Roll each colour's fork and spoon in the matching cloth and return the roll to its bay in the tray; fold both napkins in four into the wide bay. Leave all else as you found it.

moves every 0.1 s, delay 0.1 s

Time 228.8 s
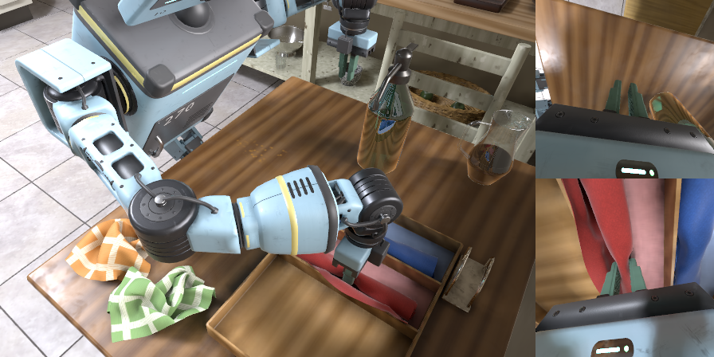C545 R541668352500600500559500581017e464615342 L552641484500600500579500439014e554603559

R504501505
R505501507
R505501507
R505501507
R506500507
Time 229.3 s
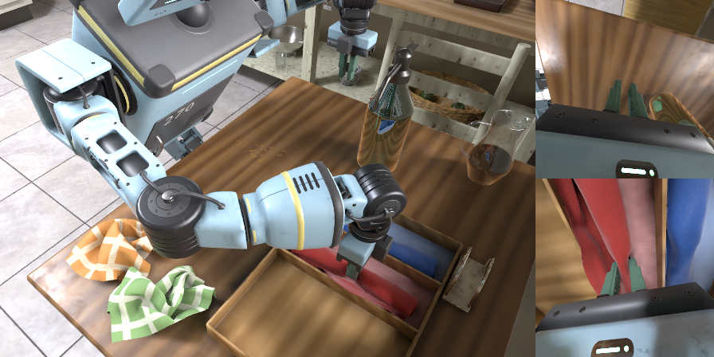C545 R543668355500600500559500581017e467615344 L552641484500600500579500439014e554603559

R505500506
R504501505
R503501504
R503500503
R502500502
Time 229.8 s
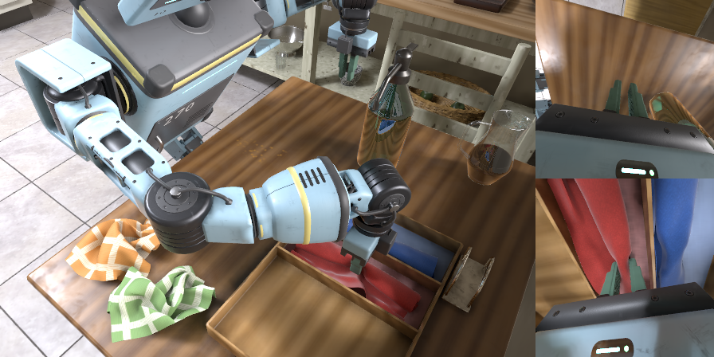C545 R545668358500600500559500581017e469615346 L552641484500600500579500439014e554603559

hold
hold
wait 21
R500500500501500499500
R499498499502500498500
R499497499502500498500
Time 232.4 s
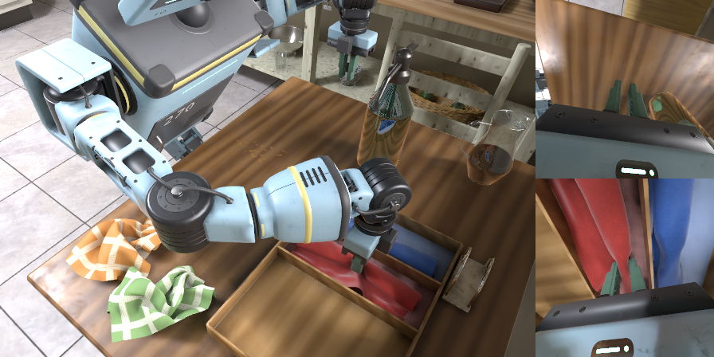C545 R546668358500600500559500581017e469616346 L552641484500600500579500439014e554603559

R499497498503500498500
R498498497503500498500
R497499496503500497500
R496499496504500497500
R496500495504500498500
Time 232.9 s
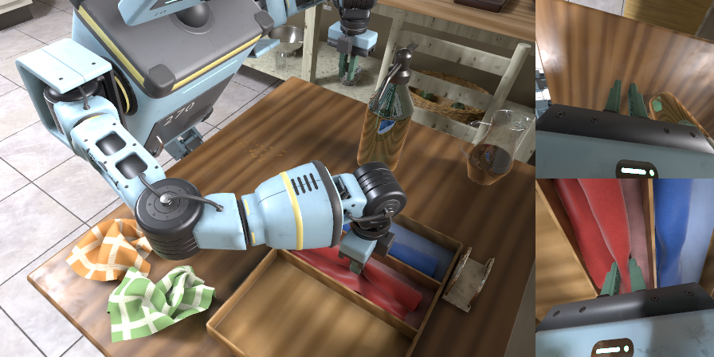C545 R545667357505600505558493581017e466616343 L552641484500600500579500439014e554603559

R497500496504500498500
R497500495504500497500
R496501495503500497500
R496502496502500498500
R496503496
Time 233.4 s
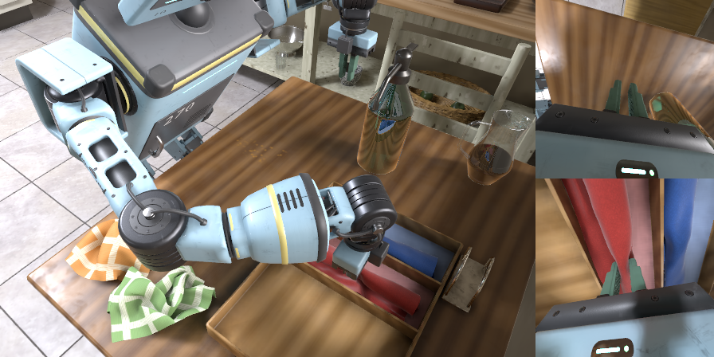C545 R542667354510599512558484580017e460618339 L552641484500600500579500439014e554603559

R496503496
R497503495
R497501496
R497500497
R498500498
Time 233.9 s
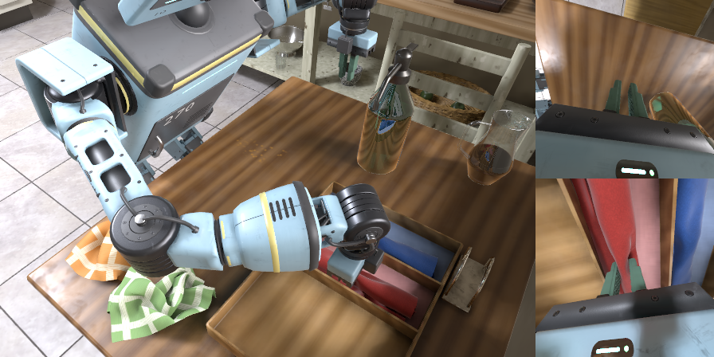C545 R541668352511599513558483580017e458619338 L552641484500600500579500439014e554603559

hold
R500500499
hold
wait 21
R501500501500500500509
R502500502500500500517
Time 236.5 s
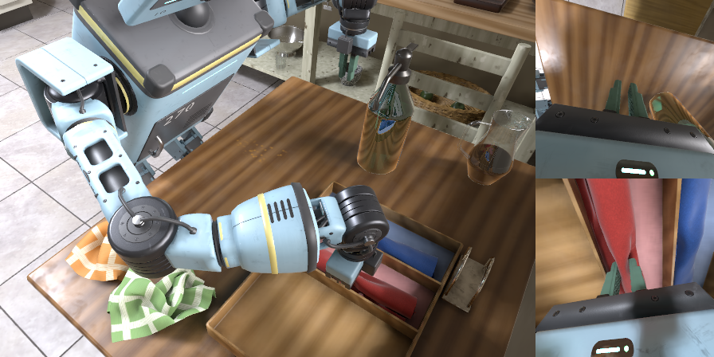C545 R540668351511599513558483580017e458619338 L552641484500600500579500439014e554603559

R502499503
R502498504e503496501
R502498503e503496501
R501498501e501497500
hold
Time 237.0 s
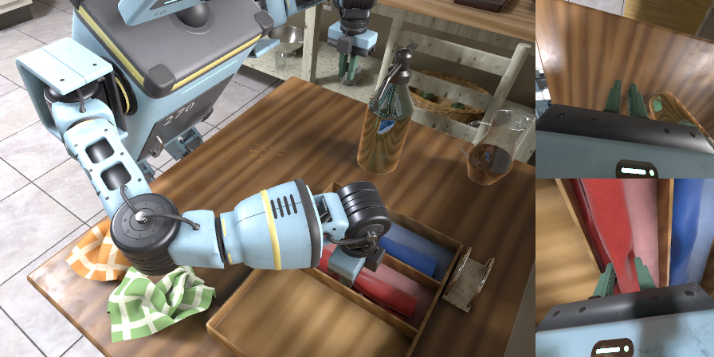C545 R541667353511599513558483580034e459618338 L552641484500600500579500439014e554603559

hold
hold
R500497499
R499494499
R498488498
R498482498
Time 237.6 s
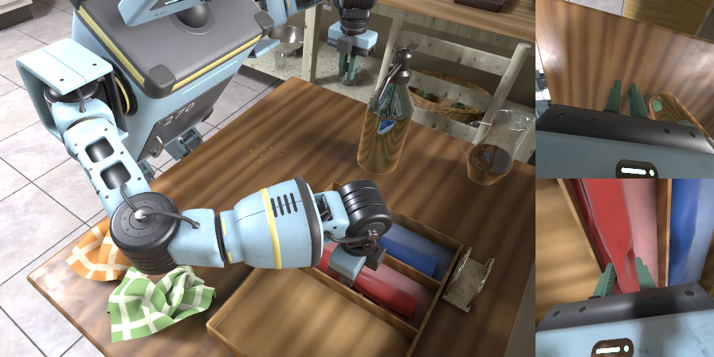C545 R541666352511599513558483580034e459617338 L552641484500600500579500439014e554603559

R497476497
R495474497500501500500
R490477496500506501500
R484484495499511502500
R481489496499513503500
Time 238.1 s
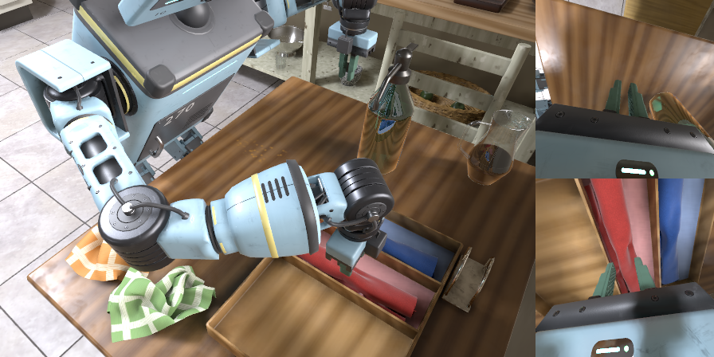C545 R538654351511599513561483578034e456612336 L552641484500600500579500439014e554603559

R479492496499514503500
R478494496498515503500e483493491
R477493496498515503500
R477493497499515503500
R478493496499515503500
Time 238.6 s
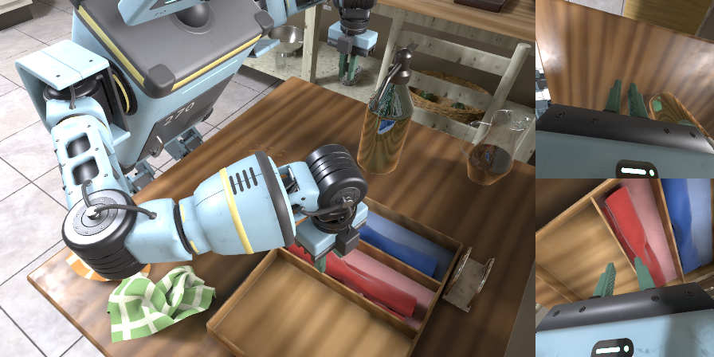C545 R526649348508599507580489559034e447609331 L552641484500600500579500439014e554603559

R478493496498515503500
R478493496498515503500
R477493496499515504500
R477493496499515504500
R477494497498515503500
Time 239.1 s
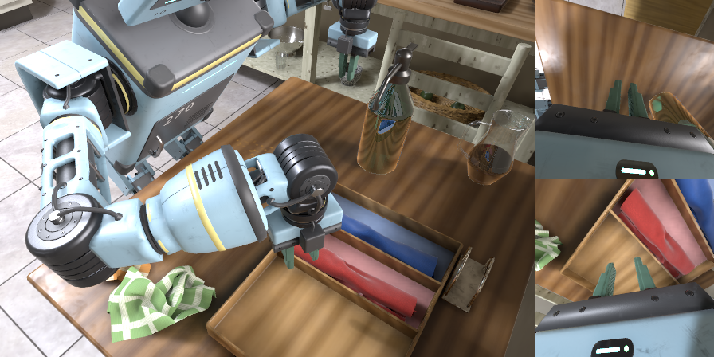C545 R514645346504600502594496533034e438607328 L552641484500600500579500439014e554603559

R478494497499515503500
R478494498499515502500
R478495499500515501500e482496496
R478496499500515500500e479495496
R478497499500515500500
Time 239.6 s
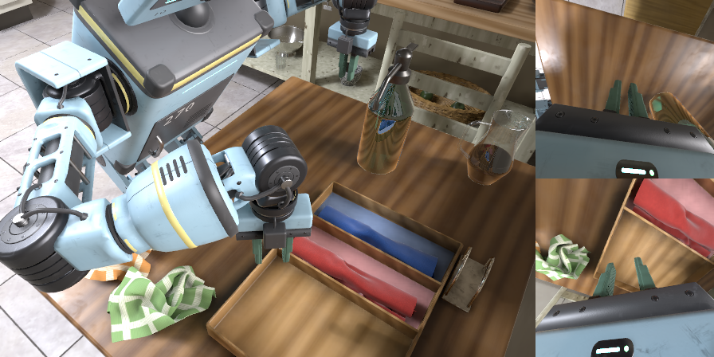C545 R501642345500600500600500504034e429605325 L552641484500600500579500439014e554603559

R479497500500515500500
R479496500500515500500
R478496500500515501500
R478496500500515501500
R479497500501515500500
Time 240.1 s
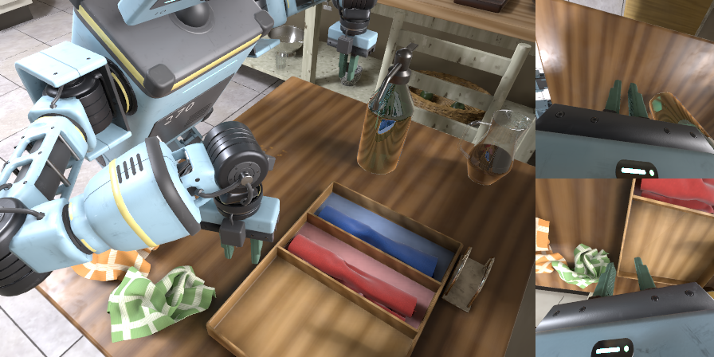C545 R489640344500600499597500475034e418605324 L552641484500600500579500439014e554603559

R479497499501515500500
R479497499500515500500
R480497500500514500500
R483497500500512500500
R487498500500509500500
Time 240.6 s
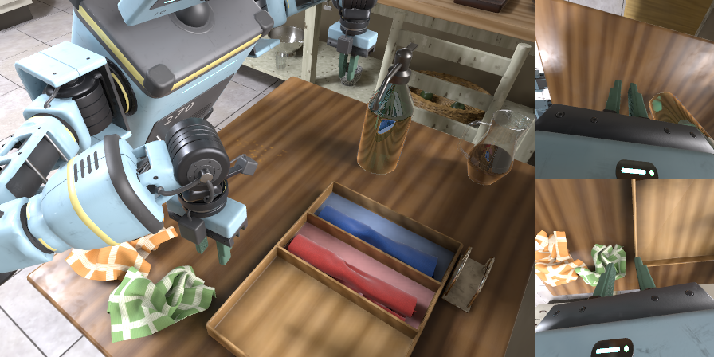C545 R477638344500600500586500449034e406605324 L552641484500600500579500439014e554603559

R491499500500506501500
R495499500500504501500
R498499500
R499500500
hold
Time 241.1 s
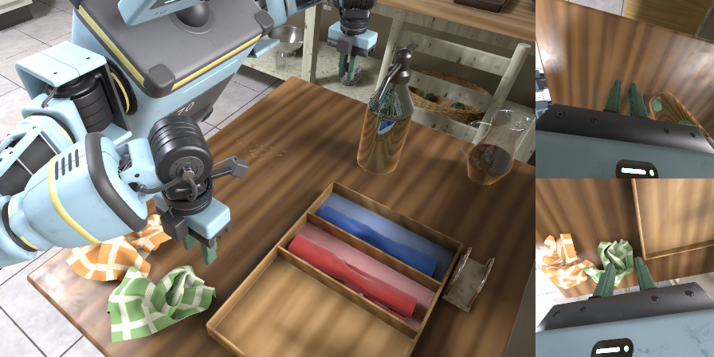C545 R473637344499600500579500439034e402604324 L552641484500600500579500439014e554603559

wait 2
B496497494
B490491485
B483484474
B477478465
B472474457
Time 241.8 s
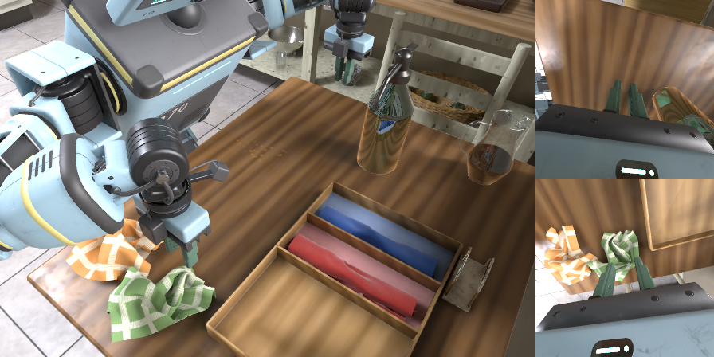C545 R463637342499600500577501436034e391604325 L548641478500600500576500435014e552603553

B468471451
B465469446
B463468444
B464469445
B466470448
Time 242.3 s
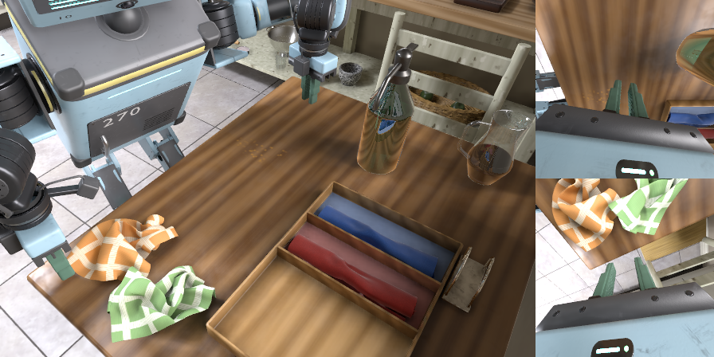C545 R413638338499600500563500423034e340604335 L523641455500600500563500422014e542603528

B470473453
B474477460
R501500500500500500500 B479481469
B486487478
B493493488
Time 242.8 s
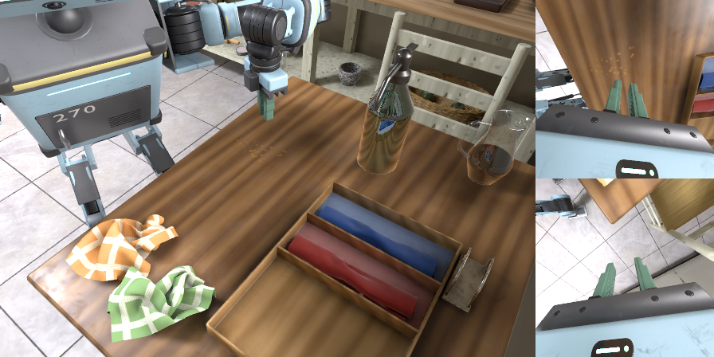C545 R370637343500600500549500413034e297604353 L498640440500600500549500413014e529603509

hold
hold
hold
hold
hold
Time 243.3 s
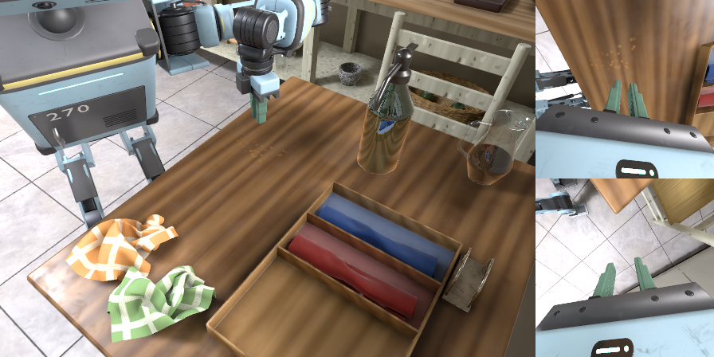C545 R365637344500600500548500412034e292604355 L495641438500600500547500412014e527603506

R503500499 L499500497500501500500
R506501499 L499501493500503500503
R511502498500501500500 L498502486500505500500
R516503496500502500500 L496502480500507500500
R521504495500503500500 L495502473500510500500
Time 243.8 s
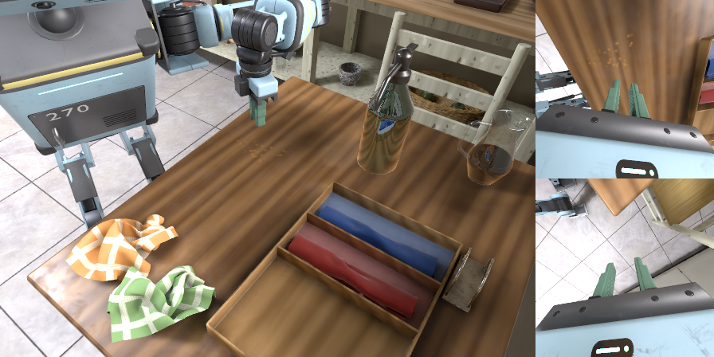C545 R368638344500600500547500412034e294604354 L494641435500600500543500410017e528602503

R526505494500503500500 L495503467500512500505
R529505494500503500500 L494504464500513500500
R530505494500503500500 L493504463500514500500
R530505493499503500500 L493503462499515500500e498496463
R530505493499504499500 L493503462499514500505e496495463
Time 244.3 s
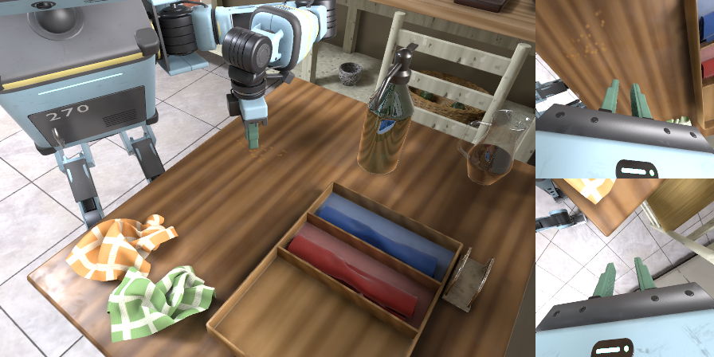C545 R382640341499600501542501409034e308605347 L491643417500600501521501402022e530601483

R530505494500504499500 L493503463499514500500e494497464
R530505494500503500497 L493504463500514500503
R530505493500503500500e529498495 L493503462500514500500
R530505493499503500500e527496497 L493503462499514500503
R530504493499503499500 L493503463499514500500
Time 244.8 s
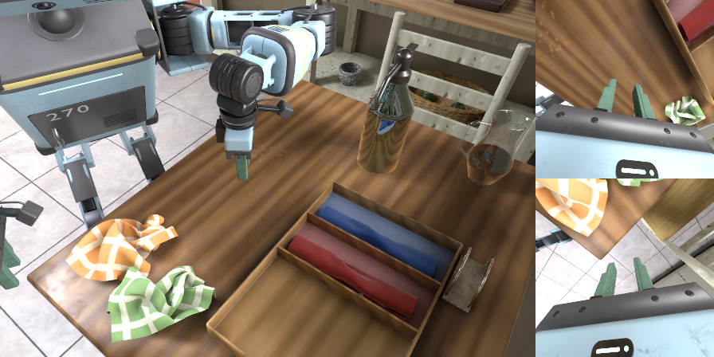C545 R399643337499600501536501407031e324605344 L487644396500600501494501400030e526599462

R530505494500503499500 L493504463500514500503
R529506494500504500500 L493504462500514500500
R530505493499504500500 L493503462499514500503
R530505493499503500500 L493504463499514500500
R529506494500503500500 L493505464499514500500
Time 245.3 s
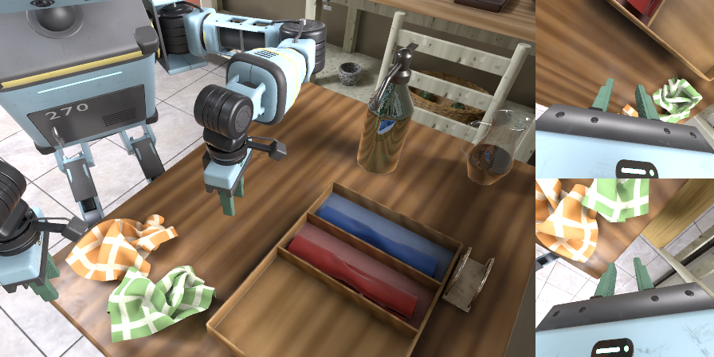C545 R415646333500600500529500404031e340605343 L483646375500600500467500406039e518600444

R529509494500504499500 L492508464500513500500
R528512494499504499500 L492511465500511500500
R526515494499504500500 L492515468499509500500
R524516495500504500500 L491516472499507500500
R520515496500504500500 L492515476499506499500
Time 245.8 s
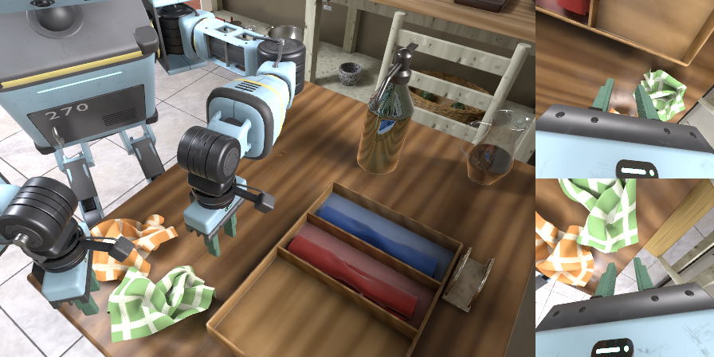C545 R431651330500600500522500403031e357607346 L479651356499600500446500416039e506602428

R515512497499503499500 L494512481500505499500
R510508498499502499500 L496508487500503500500
R506504499 L498504493499502500500
R503502500 L499502497
R501501500500500500500
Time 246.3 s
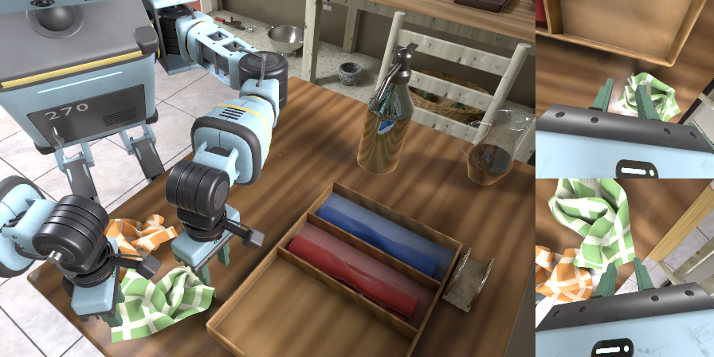C545 R439657328500600500517500402031e364610348 L476657347500600500440500420039e499605421

R500500500
hold
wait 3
L501500500
hold
hold
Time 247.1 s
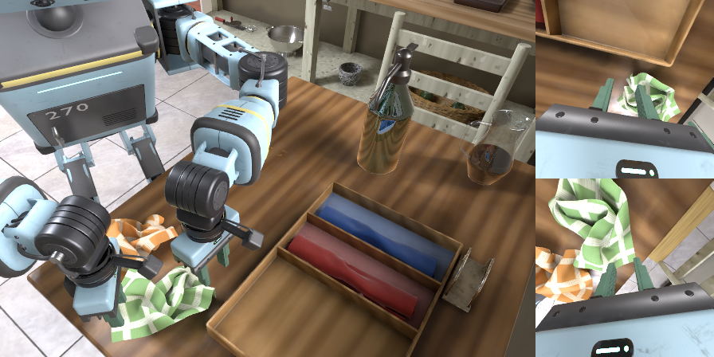C545 R439657329500600500517500402031e365610348 L476657346500600500440500420039e499605420

hold
R500501500 L500501500
R500502500500501500500 L499502499
R499504500 L499504499
R499506499500501500500 L498506498
R498508499500502500500 L498508497
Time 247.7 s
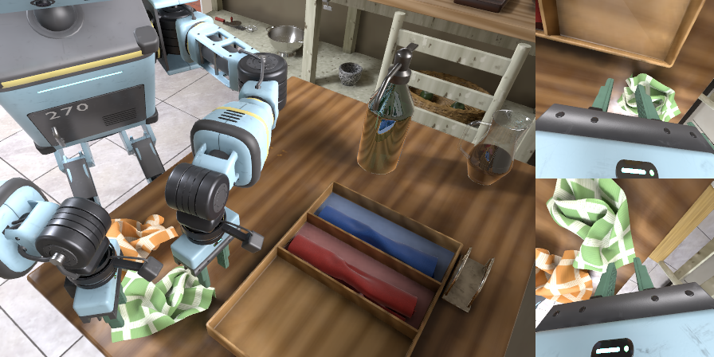C545 R439659329500600500516500401031e365610348 L476659346500600500440500420039e498606420

R498509499500503500500e498500498 L497509497
R498510499e498501498 L497510497
R498510500500502500500 L497510496
R498511500500503500500 L497510496
R497512499 L497512497
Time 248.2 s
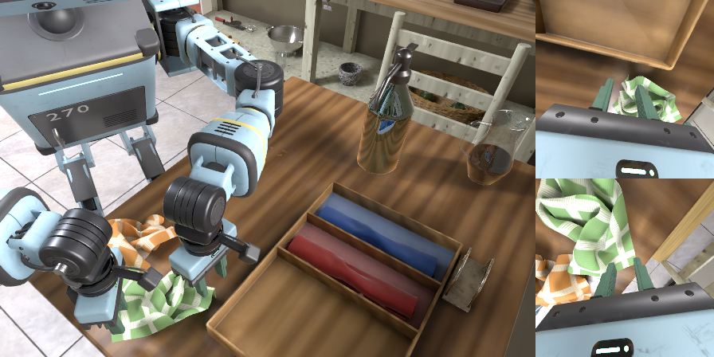C545 R438664328500600500512500401031e363612348 L474664344500600500440500420039e497609419

R498511499500501500500 L499512499
R500511500 L500511500
R500509500 L500509500
R500507500 L500507500
R500504500 L500505500
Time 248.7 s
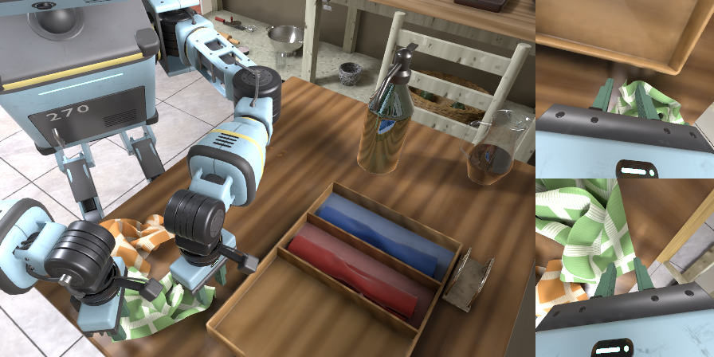C545 R437670328500600500510500401031e363616348 L474670344500600500440500420039e496612418

R500503500
L500501500
hold
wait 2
R500501500
R500502500 L500502500
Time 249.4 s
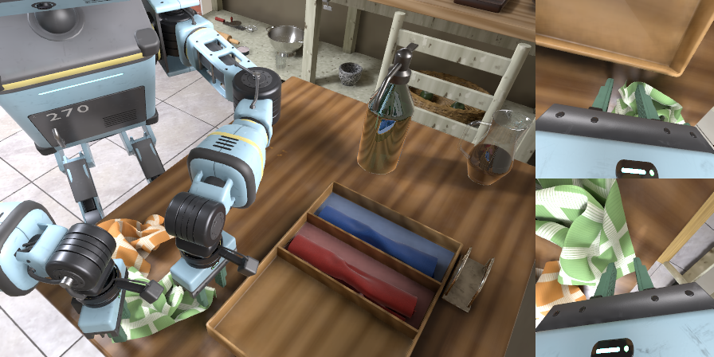C545 R437671328500600500510500401031e363616348 L474671344500600500440500420039e495613418

R500503500 L500503500
R500503500 L500503500
R500503500 L500502500
R500503500500500500497 L500503500
R500503500500500500493 L500503500500500500495
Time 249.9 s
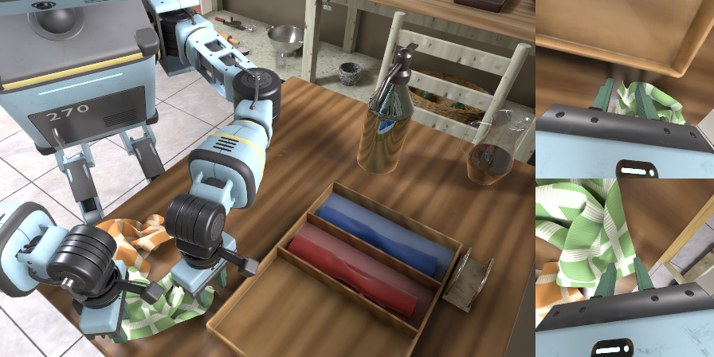C545 R437672328500600500510500401030e363617348 L474672344500600499440500420039e495613418

hold
R500504499 L500503500501500500500
hold
R500503500500500500497 L500504500501500500495
R500503500500500500497
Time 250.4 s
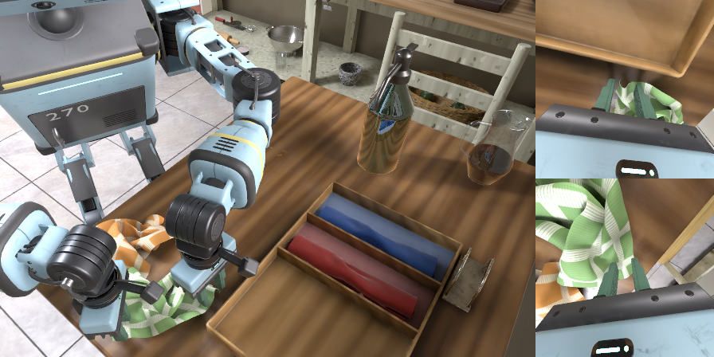C545 R437672328500600500510500401022e363617348 L473672344500600500440499420029e495613418

L501503500
R500504499
L500503500500500499497
L500503500500500499496
R500503500
L501504500501500500503
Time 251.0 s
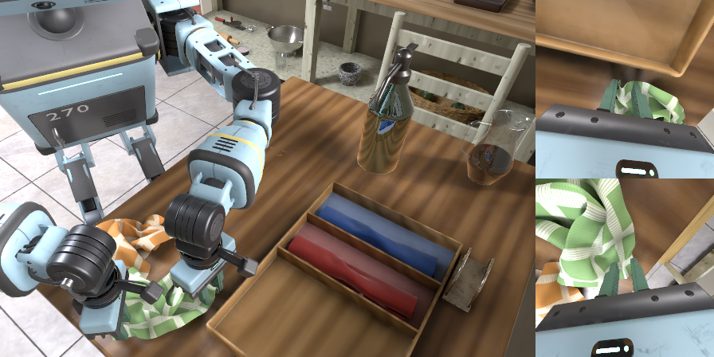C545 R437672328500600500510500401021e363617348 L473672343500600499440500420025e495613418

R500503499500500500495 L501504500501500500497
hold
L500503500
R500504500
R500504500500500501496 L501503501500500500494
hold
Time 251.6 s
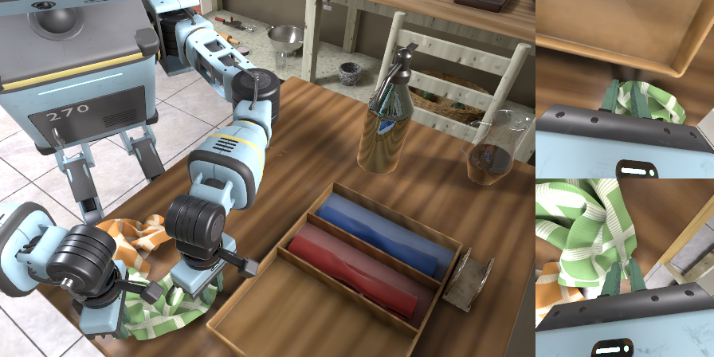C545 R437672328501600500510500401017e363617348 L473672343500600500440500420022e495613418

R500503500 L501504500
hold
R500503499500500500496 L500503500501500499494
hold
R499504500
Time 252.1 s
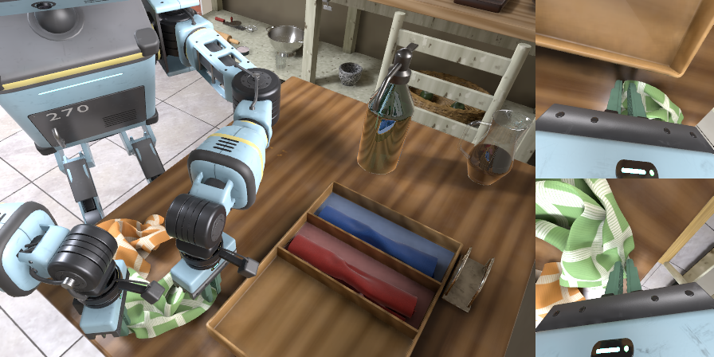C545 R437672328500600500511500401008e363617348 L473672343500600500440500420010e495613418

L501504500500500500500
R500503500500500500497 L501503500500500500497
hold
R500504499500500500505
hold
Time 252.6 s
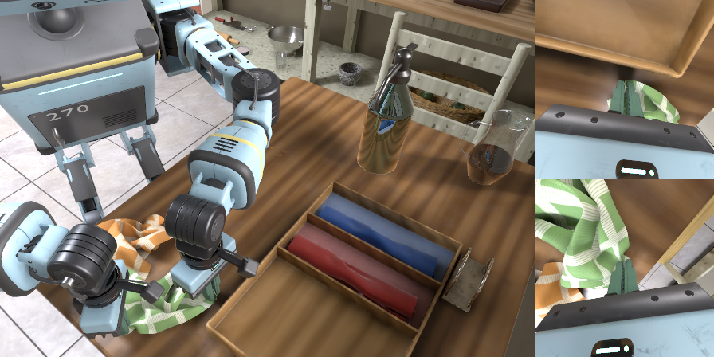C545 R437672328500600499511499401002e363617348 L473672343500600500440499420005e495613418

R499503500501500501495 L501504501500500500495
hold
R500504500500500500500
L500503500
hold
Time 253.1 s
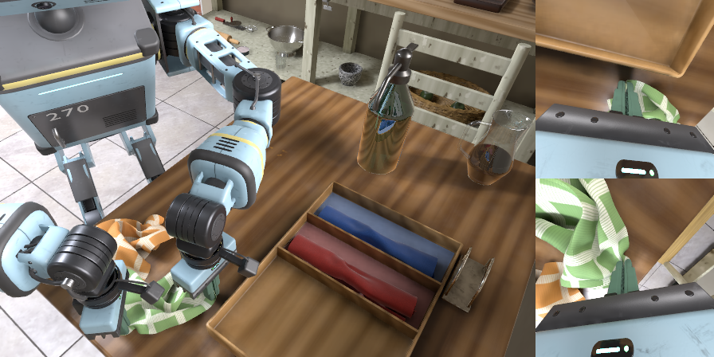C545 R437672328500600500511500401002e363617348 L473672343500600499440499420002e496613418

R500503500
L500504500
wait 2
R500501500 L500501501
R499498500 L500498501
R499492501 L501492501
R499485501 L500485502
R498479502 L500480503
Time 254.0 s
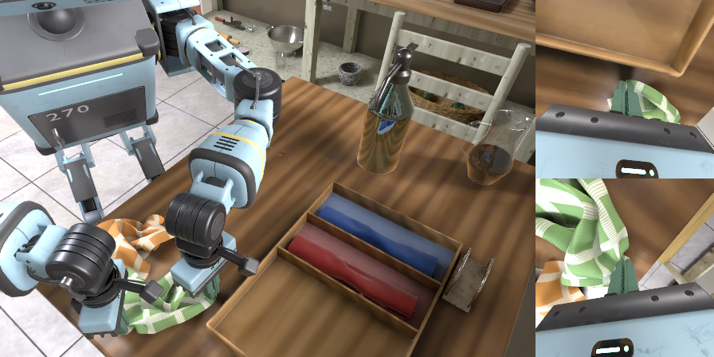C545 R437670328500600500511500401002e362616348 L474670344500600500440500420002e496612418

R498476502 L500477504
R498474502 L500474504
R497474503 L499474504501501500500
R496474504500498500500 L499474504501504500500
R495475504500496500500e495486499 L498474504500506500500
